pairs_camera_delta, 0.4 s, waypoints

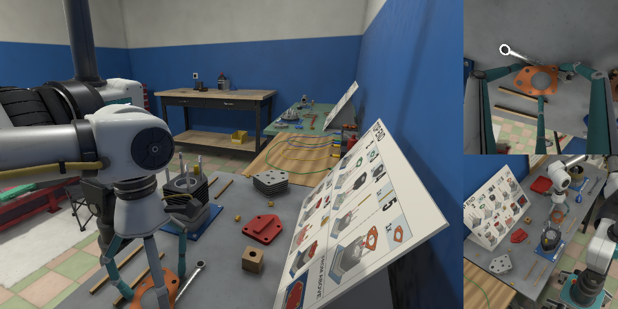R -129 245 418, 6 94 33, -53 31 -79, 96, tips 0 -55 200, 47 27 200, -46 27 199. Camera 392, -2 -93 -36

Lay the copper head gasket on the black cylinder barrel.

position x=-2 y=+2 z=+1 rotation rx=+0.0 ry=+0.2 rz=-0.2 grip=-12 thumb thumb_x=+0 thumb_y=+6 thumb_z=+0 index index_x=-5 index_y=-2 index_z=+0 middle middle_x=+5 middle_y=-4 middle_z=+0
